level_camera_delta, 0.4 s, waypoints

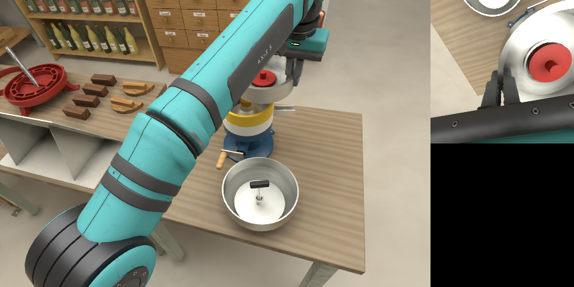R 135 415 511, 0 100 0, -91 0 42, 6. Camera 721, -9 78 62, 99 12 0

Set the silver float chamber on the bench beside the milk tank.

R588532444500500500494
